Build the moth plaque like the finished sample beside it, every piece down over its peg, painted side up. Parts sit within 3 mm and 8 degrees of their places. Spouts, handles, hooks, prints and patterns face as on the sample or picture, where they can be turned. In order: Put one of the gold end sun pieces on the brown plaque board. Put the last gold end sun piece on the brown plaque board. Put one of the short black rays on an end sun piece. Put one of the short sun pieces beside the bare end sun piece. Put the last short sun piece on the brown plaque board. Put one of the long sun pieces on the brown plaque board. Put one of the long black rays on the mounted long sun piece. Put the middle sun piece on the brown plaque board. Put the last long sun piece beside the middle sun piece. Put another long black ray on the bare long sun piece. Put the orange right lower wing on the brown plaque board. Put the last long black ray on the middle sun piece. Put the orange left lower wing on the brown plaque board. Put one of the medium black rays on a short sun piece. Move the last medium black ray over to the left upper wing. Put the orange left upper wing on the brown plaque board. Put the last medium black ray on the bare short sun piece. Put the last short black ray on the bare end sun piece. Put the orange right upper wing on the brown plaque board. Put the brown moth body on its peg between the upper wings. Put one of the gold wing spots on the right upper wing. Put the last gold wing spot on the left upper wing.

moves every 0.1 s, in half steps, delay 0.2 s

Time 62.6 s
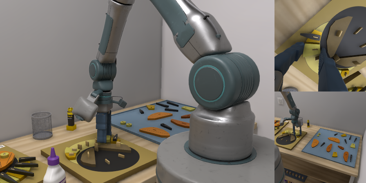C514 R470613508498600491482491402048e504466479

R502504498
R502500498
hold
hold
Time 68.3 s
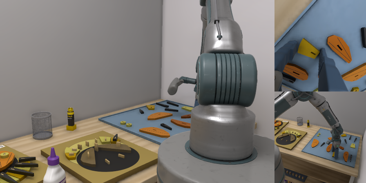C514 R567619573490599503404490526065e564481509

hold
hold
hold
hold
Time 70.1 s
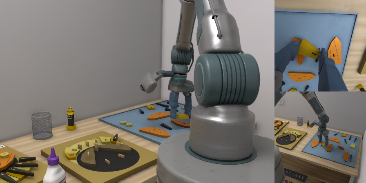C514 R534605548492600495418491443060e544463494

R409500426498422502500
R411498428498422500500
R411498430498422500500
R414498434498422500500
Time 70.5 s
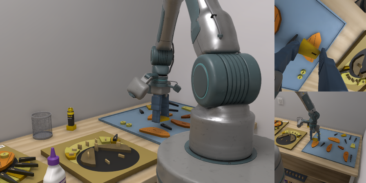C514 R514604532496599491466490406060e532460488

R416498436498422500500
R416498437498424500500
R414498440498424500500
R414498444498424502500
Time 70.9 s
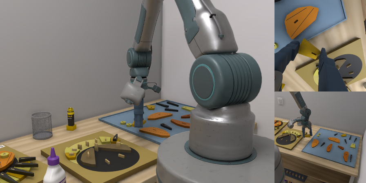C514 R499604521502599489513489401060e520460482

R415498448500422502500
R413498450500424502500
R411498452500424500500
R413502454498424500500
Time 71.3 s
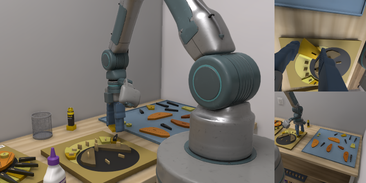C514 R481604510507599491562489422060e509461475

R416508458500428500500
R428514464500440502500
R443516471500452502500
R466516483498470502500
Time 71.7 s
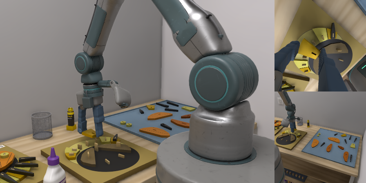C514 R462606501512599496594488467060e498464469

R485512491500484500500
R496506498
hold
hold
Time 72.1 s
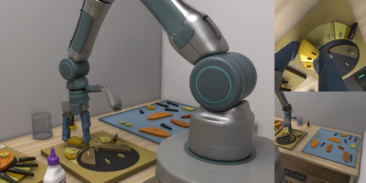C514 R457609499512599497598488482060e494467468

hold
R504498500500500502500
R504500498498500502500
R504502498
hold
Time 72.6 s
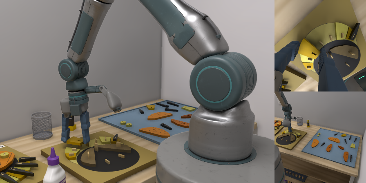C514 R457609498511599497598489482060e494467468

R502502500
hold
R502502500
hold
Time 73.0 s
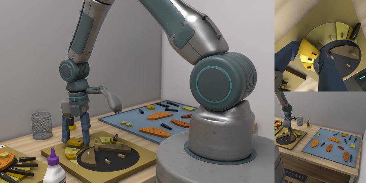C514 R457610498511599497598489482060e494467469

R504502498
R504504498
R504508498
R504508500
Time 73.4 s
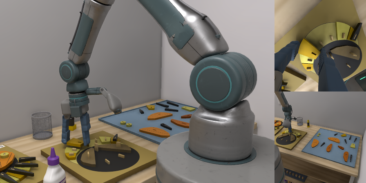C514 R457611498511599497598489482060e493468469

R504508500
R504506500
R504508498
R504508498
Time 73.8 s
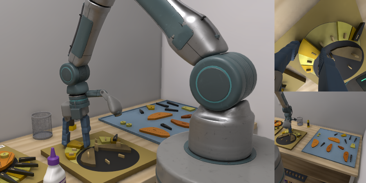C514 R457613499511599497598489482060e492469470

R504506498
R504502498500500500500
hold
hold
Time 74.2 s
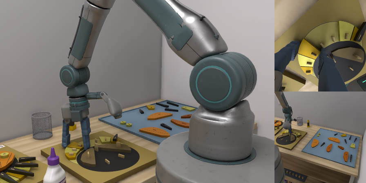C514 R457615498511599497598489481060e492470470

hold
R504498500500500500510
R504498500500500500504
hold
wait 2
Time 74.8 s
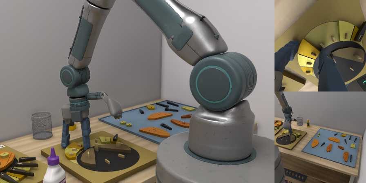C514 R457615498511599497598489481065e492470470

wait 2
R502494498
R502488498
R502476500
R502466500
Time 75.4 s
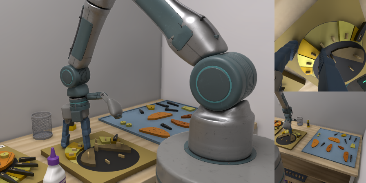C514 R457614498511599497598489481065e492470470

R502458500
R504458498
R502462500
R502472500
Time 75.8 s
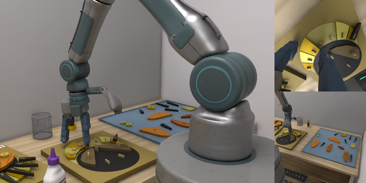C514 R457608498511599497598489481065e495465467

R502482500
hold
hold
hold
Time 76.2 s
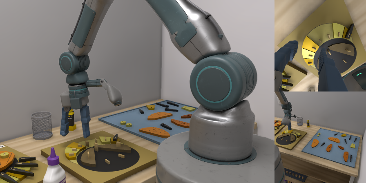C514 R457603498511599497598489481065e497463466

B501497500
B503488500
B507475500
B511462500
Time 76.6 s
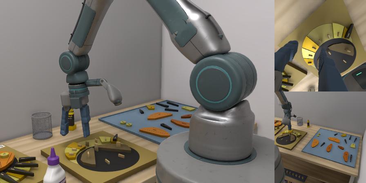C514 R458604499511599497598489481065e498463467

B514451500
B516442500
R502496498 B517437500
B518434499
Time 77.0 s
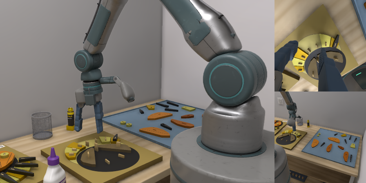C514 R472604513511599497598489481065e512463481

B518435499
B517439500
B515446500
B512456500
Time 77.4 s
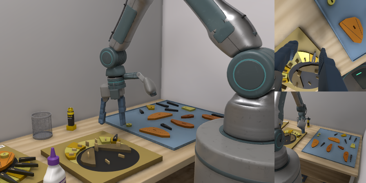C514 R493603534511599497598489481065e531463499

B509467499
B505481500
hold
hold
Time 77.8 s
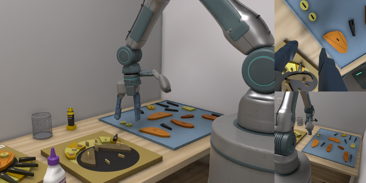C514 R502603542510599497598489481065e541463509

hold
hold
hold
hold
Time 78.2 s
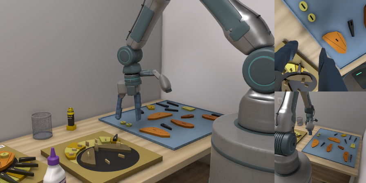C514 R501603541511599497598489481065e541463509

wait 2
R504496502
R507492505
R512486519502504500500
R522480538502508500500
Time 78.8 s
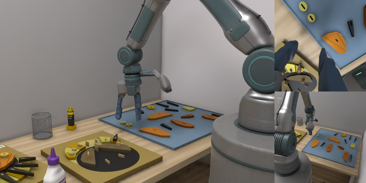C514 R502603542511599497598489481065e542463509

R534480563504514498505
R544486588504518498500
R552492602506520495510
R556496609506522495500
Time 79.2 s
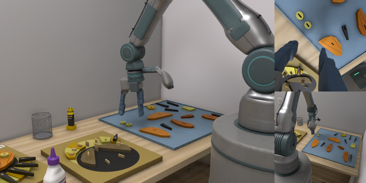C514 R506600551511599498596488475065e546463514

R558498609508522495504
R558498611508522495500
R560498609507522493505
R560496609505522493500
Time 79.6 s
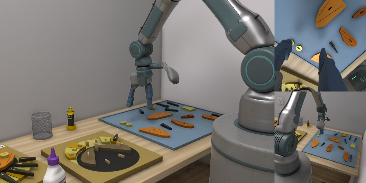C514 R518600575514599499590487458078e551467525

R560496607505522493505
R560496605506522495500
R560500603507522493500
R560506603507522493500
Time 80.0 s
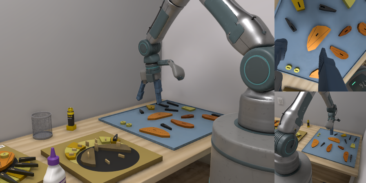C514 R528600595518598499583485446088e556474536

R560514603505522493500
R562522601505522493500
R561530599505522493500
R559536595505522493500
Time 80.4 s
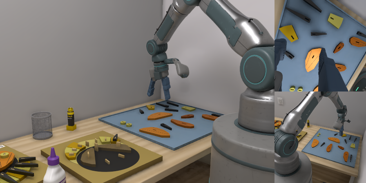C514 R542603618522597499571483432088e560485547

R552538586503520494500
R543536570504516496500
R529530550504510496500
R517520527504506498500
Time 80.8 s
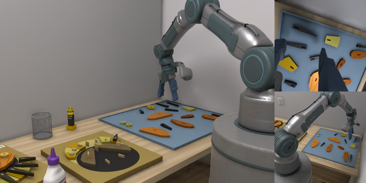C514 R551609634526597497561481423088e564502558

R507510509
hold
R500498498
hold
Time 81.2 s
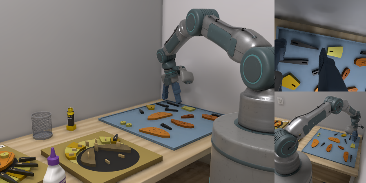C514 R555613640527596497558481421088e565508561

hold
R500500498
R498504498500500498500
R498510498
R498516496
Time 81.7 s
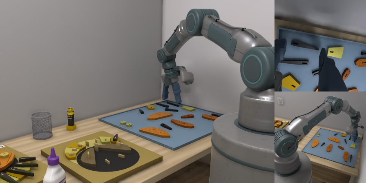C514 R555614640527596497558482421088e565509561

R500516498
R500510498
R500506498
hold
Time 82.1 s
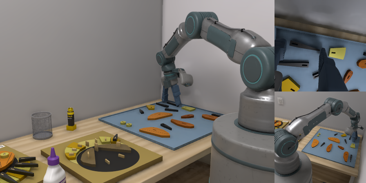C514 R554617640528596497558481421088e564511561

R502498496500500500489
hold
hold
hold
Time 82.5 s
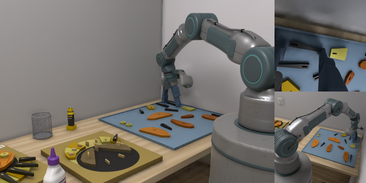C514 R554618640528596497558481421084e564512561

hold
R500498496500500500493
R500498496500500500504
hold
